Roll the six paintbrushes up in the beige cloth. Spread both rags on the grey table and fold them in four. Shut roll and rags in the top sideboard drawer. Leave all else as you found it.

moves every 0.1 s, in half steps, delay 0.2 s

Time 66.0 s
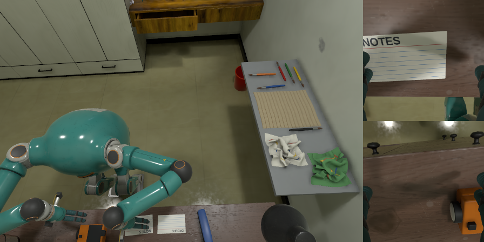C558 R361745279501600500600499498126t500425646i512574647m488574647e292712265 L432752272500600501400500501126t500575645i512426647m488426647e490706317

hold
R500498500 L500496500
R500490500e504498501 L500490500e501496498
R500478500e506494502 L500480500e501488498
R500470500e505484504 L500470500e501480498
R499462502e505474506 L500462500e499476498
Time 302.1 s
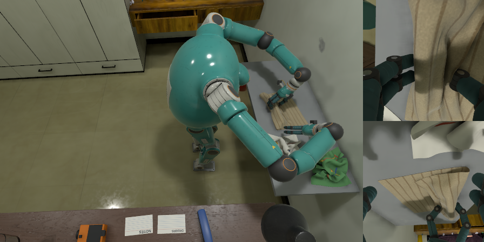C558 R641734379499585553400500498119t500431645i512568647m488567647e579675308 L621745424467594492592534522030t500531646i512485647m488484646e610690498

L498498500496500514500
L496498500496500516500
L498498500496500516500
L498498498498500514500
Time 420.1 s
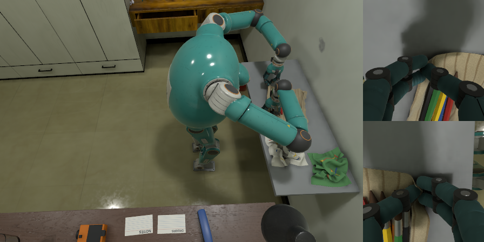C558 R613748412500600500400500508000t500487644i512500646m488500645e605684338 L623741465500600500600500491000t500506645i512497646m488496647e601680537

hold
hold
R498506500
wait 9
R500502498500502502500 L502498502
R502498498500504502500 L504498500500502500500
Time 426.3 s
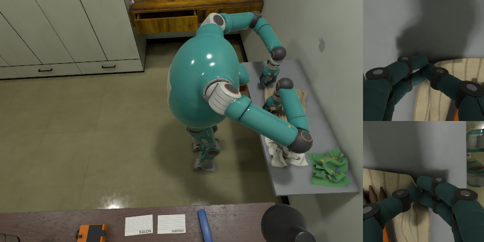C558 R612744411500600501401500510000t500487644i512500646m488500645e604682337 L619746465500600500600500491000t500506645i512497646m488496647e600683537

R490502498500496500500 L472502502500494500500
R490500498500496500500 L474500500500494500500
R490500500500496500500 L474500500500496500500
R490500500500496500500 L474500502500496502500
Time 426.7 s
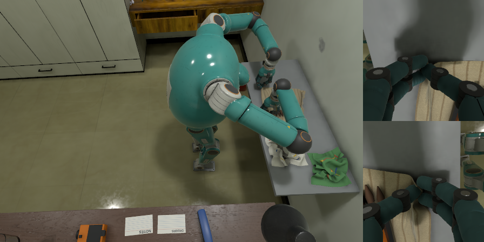C558 R610745411500600501400500506000t500487644i512500646m488500645e604682336 L613746465500600500600500495000t500506645i512497646m488496647e599685539

R490500498500496500500 L476502502500496502500
R490500498498496500500 L476500502500496500500
R492500498500496500500 L476500502500496500500
R492500500500496500500 L478500500500496500500
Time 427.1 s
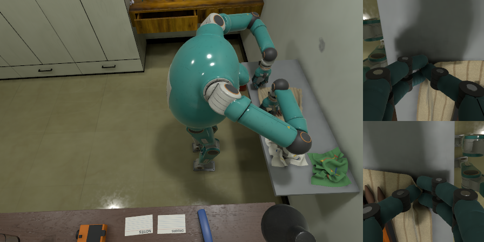C558 R608745411500600500400500503000t500488644i512500646m488500645e604683336 L607746465500600500600500497000t500506645i512497646m488496647e598686540

R492500500500496500500 L480500500500496500500
R492500500500496500500 L480500500500496500500
R492500498500496500500 L482500500
L488502500500498502500
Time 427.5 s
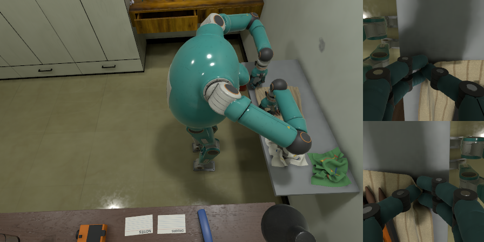C558 R606745411501600500400501500000t500488644i512500646m488500645e603683336 L603746465500600500600500501000t500506645i512497646m488496647e597687540

hold
hold
hold
hold
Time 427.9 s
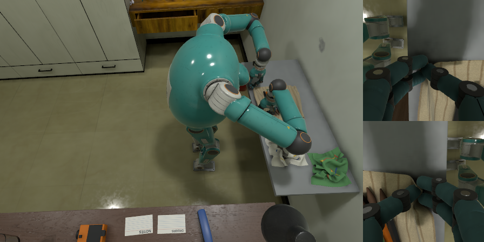C558 R605745410501600500400501499000t500488644i512500646m488500645e603683336 L601747465500600500600500502000t500506645i512497646m488496647e596687540

R502496500 L504494500
R506490500 L506488500502500498500
R508488500500500502500 L508484500
R508488500 L508484500
R508488500 L510486502
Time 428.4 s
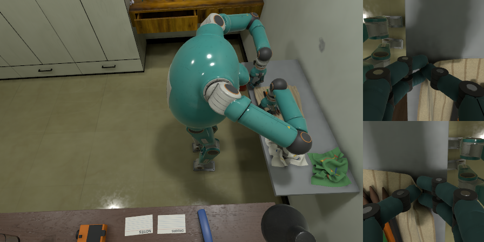C558 R606744411500600500400500499000t500488644i512500646m488500645e603682336 L601745465500600500600500502000t500506645i512497646m488496647e597687540

R510488500 L510486500e504482500
R512490500 L512484500e506482500
R512490500 L514484500
R512492500 L514488500
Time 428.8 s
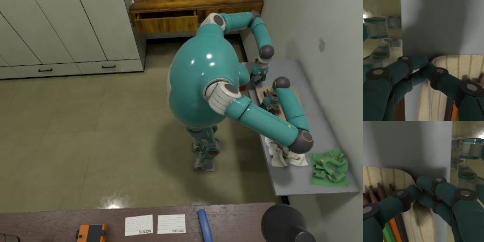C558 R608741411500600500400500499000t500488644i512500646m488500645e604680336 L604741465501600501600499502000t500506645i512497646m488496647e598684540

R514488500 L516486500500502500500
R514490500 L516486500
R514490500 L516486500
R514490500 L518486500
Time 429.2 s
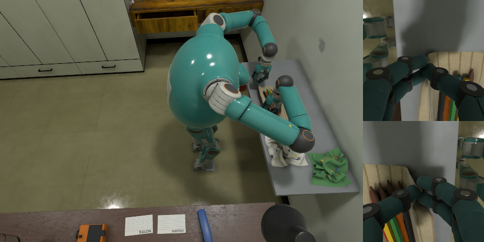C558 R611739411500600500400500499000t500488644i512500646m488500645e605679336 L607738465500600501600500501000t500506645i512497646m488496647e599681540

R514490500 L518486500
R516490500 L516486500
R516490500e504484504 L516486500
R514490500 L518486500
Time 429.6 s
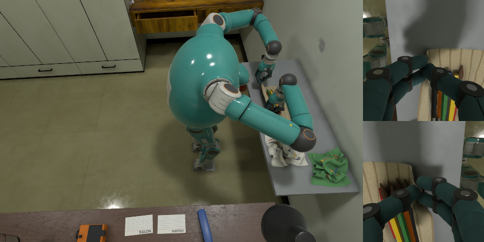C558 R614737411500600500400500499000t500488644i512500646m488500645e605677336 L611735465500600501600500501000t500506645i512497646m488496647e600679539

R514490500 L518486500
R516492500 L516488500
R516492500 L516488500
R514492500 L516488500
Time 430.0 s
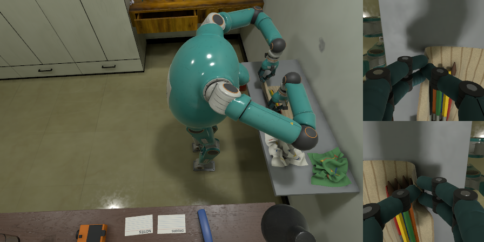C558 R617735411500600500400500499000t500488644i512500646m488500645e606675337 L614732465500600501600500501000t500506645i512497646m488496647e600677539

R512490500 L514488500
R512492500 L514488500
R512492500 L514490500
R512492500 L512490498
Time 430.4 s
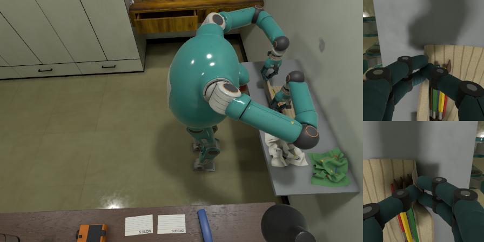C558 R620733411500600500400500499000t500488644i512500646m488500645e606673337 L618730465500600501600500501000t500506645i512497646m488496647e601675538

R510494500 L512490498
R506496500
hold
hold
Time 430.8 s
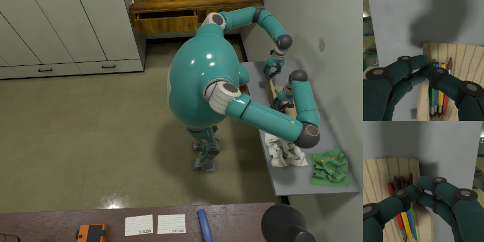C558 R623731411500600500400500499000t500488644i512500646m488500645e607673338 L621728465500600501600500501000t500506645i512497646m488496647e602674538

hold
R492500500 L490502500
R484500500 L482504502
R480500500 L476504502
R480500500498500500500 L476504500498500500500
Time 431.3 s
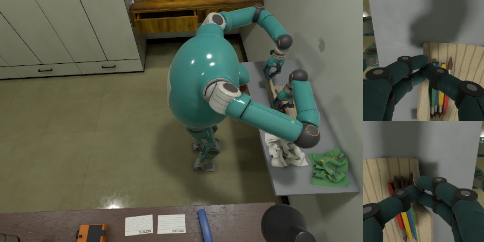C558 R622731411500600500400500499000t500488644i512500646m488500645e607672337 L620728465500600501600500501000t500506645i512497646m488496647e602674538

R484500500 L480502500
R488498500 L486500500
R496496498 L496498500
R506494498 L504494500
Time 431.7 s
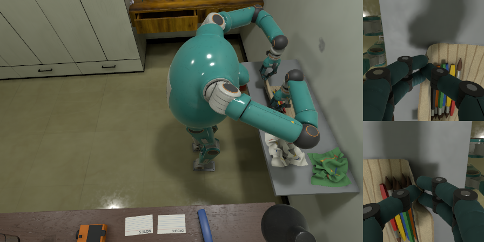C558 R618731411500600500400500499000t500488644i512500646m488500645e606673337 L615729465500600500600500501000t500506645i512497646m488496647e601675539

R516492500 L516490502
R522490500 L524490502
R526492500 L528490500
R526494500 L528492498
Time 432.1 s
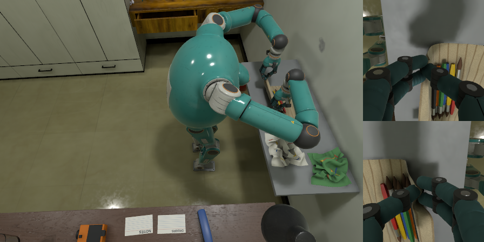C558 R619730411500600500400500499000t500488644i512500646m488500645e606672337 L616727465500600500600500501000t500506645i512497646m488496647e601674539

R524496500 L526494500
R522496500500500498500 L524496500
R520498500 L524496500
R518498500 L522498500
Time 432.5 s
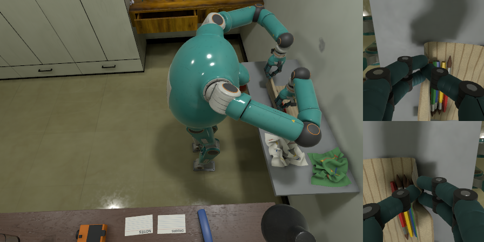C558 R624728411500600499400500499000t500488644i512500646m488500645e607671338 L622726465500600500600500501000t500506645i512497646m488496647e602673538

L514498500
R504500500
hold
hold
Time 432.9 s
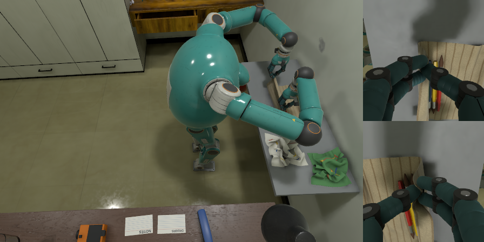C558 R628728411500600499400500499000t500488644i512500646m488500645e608670339 L626725466500600500600500501000t500506645i512497646m488496647e602673537

hold
hold
R504502500 L506504500
R510504500 L512506500500498500500
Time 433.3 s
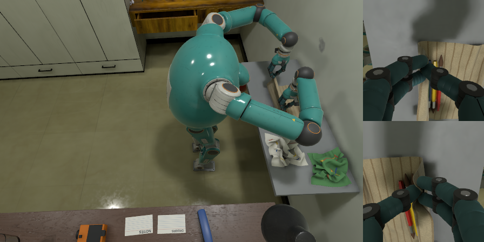C558 R628728411500600499400500499000t500488644i512500646m488500645e608671339 L626725466500600500600500501000t500506645i512497646m488496647e602672537

R514506500 L516508500
R516506500 L518506500
R516506500 L520506500
R516506500 L520508500
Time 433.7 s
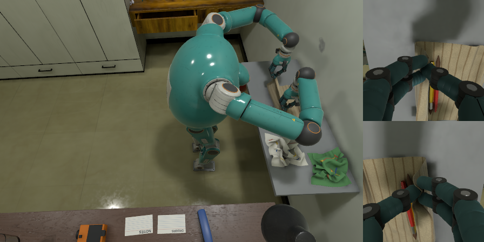C558 R630729411500600499400500499000t500488644i512500646m488500645e608671340 L628726466500600500600500502000t500506645i512497646m488496647e603673536

R516506500502500500500 L520510500
R516506500 L518510500
R516508500 L518512500
R514512500 L518514500
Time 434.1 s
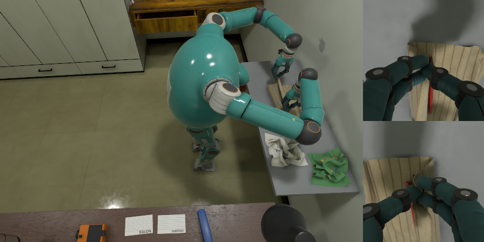C558 R633730411500600500400500498000t500488644i512500646m488500645e608672340 L632728466500600500600500502000t500506645i512497646m488496647e603674535

R514512500 L518516500
R514512500 L518516500
R514512500 L518516500
R514514500 L516518500
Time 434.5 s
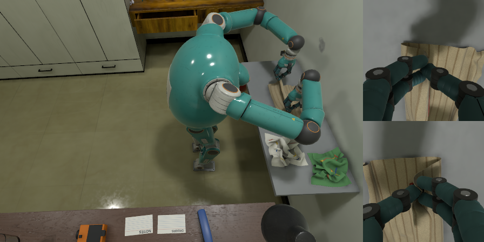C558 R637732411500600500400500499000t500488644i512500646m488500645e608673341 L636731466500600500600500502000t500506645i512497646m488496647e604675534

R512514500 L512520500
R510516500 L512520500
R508516500 L510520500
R506516500 L508520500
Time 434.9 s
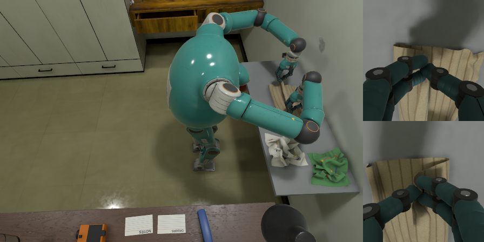C558 R640735411500600500400500499000t500488644i512500646m488500645e609674343 L640735466500600500600500502000t500506645i512497646m488496647e604677532

R506516500 L506520498
R506516500 L506520498
R504516500 L504518500
R504516500 L502518500
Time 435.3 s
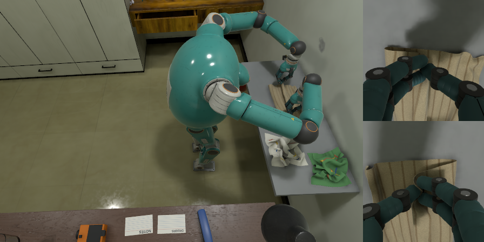C558 R641739411500600500400500498000t500488644i512500646m488500645e609676343 L642739466500600500600500502000t500506645i512497646m488496647e604679531

R502514500 L502518500
R502512500 L502516500
L500510500
R500502500
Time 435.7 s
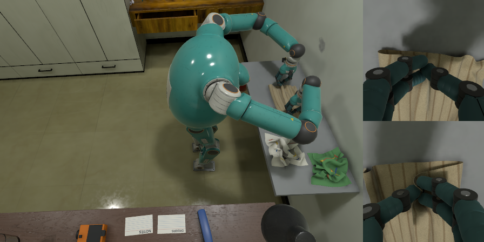C558 R642742411500600500400500498000t500488644i512500646m488500645e609678344 L642743466500600500600500502000t500506645i512497646m488496647e604681531

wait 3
Rt500511495i500491495m500494496 Lt500486493i500509496m500512494
Rt500504498i500502498m500504499 Lt500497497i500499498m500501497
Rt500496501i500514501m500515502 Lt500510500i500488501m500489500
Rt500492502i500518501m500518502 Lt500514501i500485501m500485500
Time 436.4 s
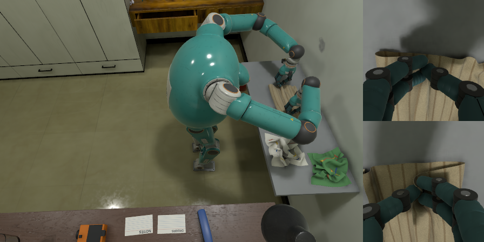C558 R642743411500600500400500498000t500487644i512500646m488500645e609678344 L642745466500600500600500502000t500506645i512497646m488496647e604682531

Rt500491502i500517501m500516502 Lt500515501i500485501m500485500
Ri500509501m500508501 Lt500508500i500492500m500492500
Ri500503500 Lt500502500i500497500
hold
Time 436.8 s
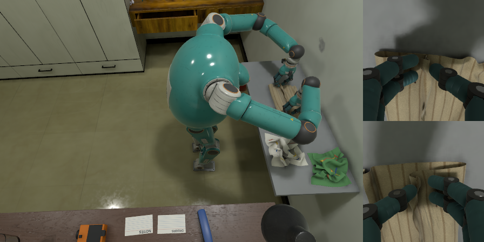C558 R642743411500600500400500498017t500482645i512516646m488516646e609678344 L642745466500600500600500502017t500518645i512484646m488484646e604682531

hold
hold
hold
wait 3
R504494500500498502500 L502494500
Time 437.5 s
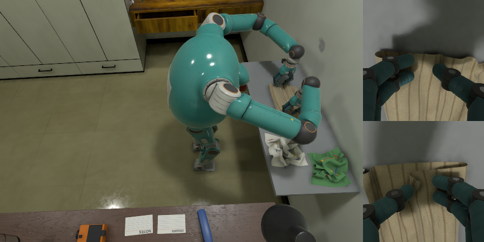C558 R642743411500600500400500499022t500479645i512519646m488519647e609678344 L642745466500600500600500502022t500520645i512481646m488481646e604682531

R506488500 L506486502
R510486502 L510484502
R514486500 L510486500
R516488500 L510488498
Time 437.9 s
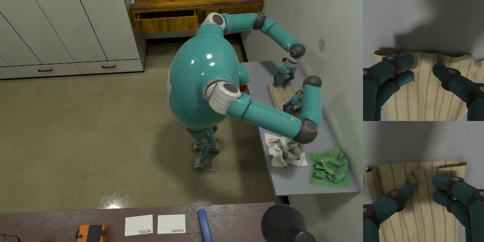C558 R643741411499600500400499498022t500479645i512519646m488519647e609677345 L643743466500600500600500502022t500520645i512481646m488481646e604681531

R516490498 L512488496
R514490498 L514490498
R514490500 L514492498
hold
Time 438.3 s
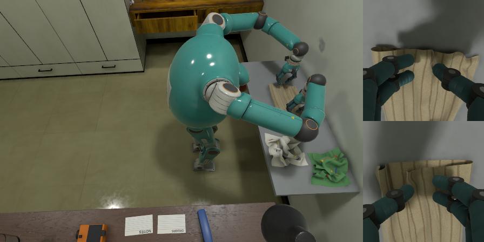C558 R647739411499600500400499498022t500479645i512519646m488519647e610676346 L646740466500600500600500502022t500520645i512481646m488481646e605679529

R502500500
hold
hold
R508502498t500491500i500509500m500509500 L508500500t500509500i500491500m500491500
R516502498t500489500i500511500m500511500 L514502498t500511500i500489500m500489500
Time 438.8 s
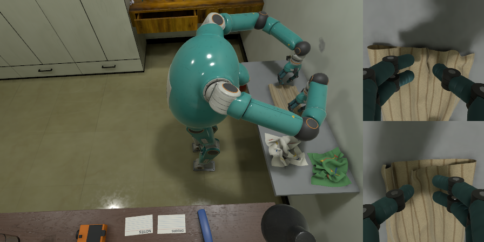C558 R648738411499600500400499498022t500479645i512519646m488519647e610675346 L647739465500600500600500502022t500520645i512481646m488481646e606679528

R520500498t500491500 L516502498i500491500
R520500498 L518502498
R520502500 L518500496
R522502500498502500500 L518500496
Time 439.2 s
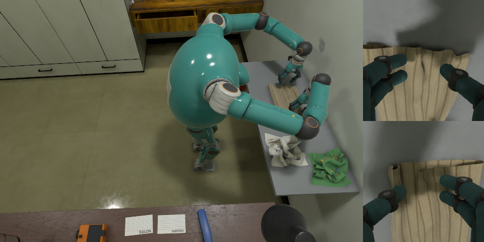C558 R651738410499600500400499498042t500469645i512529646m488529647e611675348 L650740465500600500600500502042t500530645i512471646m488471646e607679527

R522502498 L520502498
R524502498500500498500 L522502498
R524502498 L522502498
R524502498 L520504496498502500500
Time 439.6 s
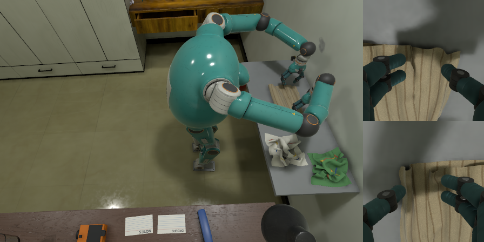C558 R656739410499600499400499498044t500469645i512530646m488530647e612675350 L654740465500600500600500502044t500531645i512470646m488470646e608678524

R522506500 L518508498
R518510500 L518510498
R516516500 L516514496
R514520500 L514518496
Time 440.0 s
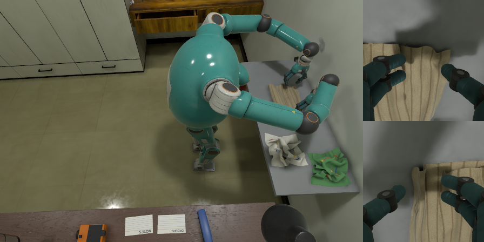C558 R661740410500600500400500498044t500469645i512530646m488530647e613675353 L658741464500600499600500501044t500531645i512470646m488470646e609679521

R510522498 L512522498
R508520500 L510522500
R510518500 L508520500
R512516500 L510516500
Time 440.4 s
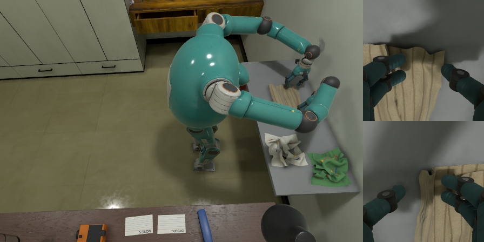C558 R664744410500600500400500498044t500469645i512530646m488530647e613677356 L661745464500600499600500501044t500531645i512470646m488470646e609680518

R514510500 L512510498
R518506500 L514506500
R520502500 L514502500
R520500500 L514500500
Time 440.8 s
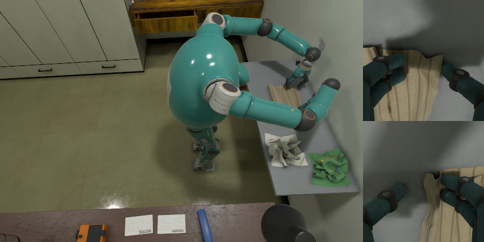C558 R667747410500600500400500498044t500469645i512530646m488530647e613679358 L664748464500600499600500501044t500531645i512470646m488470646e610682516

R520500500 L514500500
R516500500 L512500500
R510500500 L508500500
hold
